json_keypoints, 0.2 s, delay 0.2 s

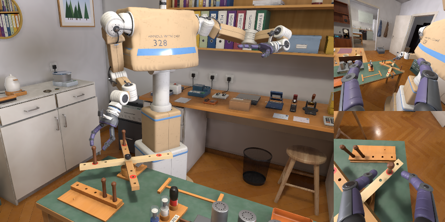R 221 -446 167, 28 -57 -77, -88 -47 2, 56, tips 0 -37 146, 0 36 146. L 374 294 556, 2 -100 -7, -97 -3 22, 126, tips 0 75 146, 0 -74 147. Base. Camera 1204 -711 666, -80 50 -33, 53 85 1
{"right": {"points": [187.0, -377.2, 259.7, 254.6, -428.3, 166.7, 187.8, -463.7, 168.3], "thumb": [0.0, -36.6, 146.0], "index": [0.0, 35.6, 146.5]}, "left": {"points": [371.4, 414.0, 564.4, 302.5, 291.8, 572.6, 444.9, 296.8, 540.2], "thumb": [0.0, 74.6, 146.0], "index": [0.0, -74.1, 146.5]}, "base": [0.0, 0.0, 0.000]}

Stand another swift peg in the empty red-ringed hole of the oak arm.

{"right": {"points": [210.4, -384.5, 293.0, 284.0, -426.4, 199.8, 221.7, -470.3, 201.5], "thumb": [0.0, -37.0, 145.8], "index": [0.0, 36.0, 146.3]}, "left": {"points": [372.0, 413.6, 564.5, 303.3, 291.4, 572.7, 445.6, 296.5, 539.9]}}
